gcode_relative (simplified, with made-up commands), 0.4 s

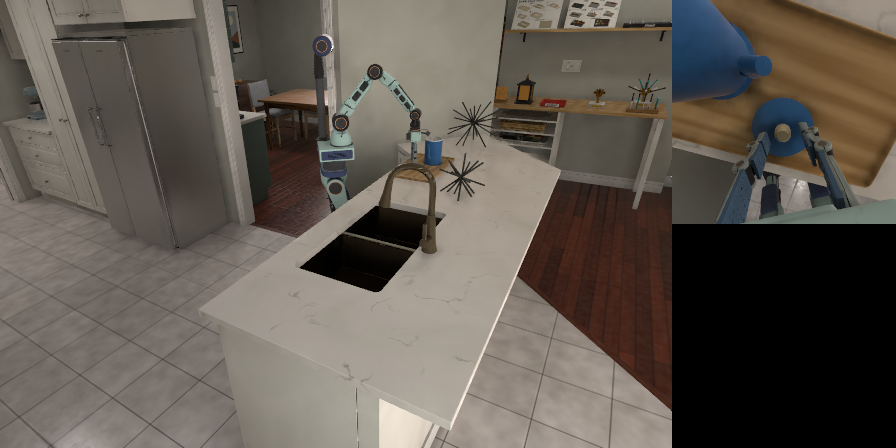R 479 -113 978, -1 0 -100, -10 -100 0, 50. Base. Camera -213 -2646 1852, 6 89 -45, 99 -9 -5

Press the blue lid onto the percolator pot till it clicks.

G91 G1 X0.0 Y-0.3 Z-14.0
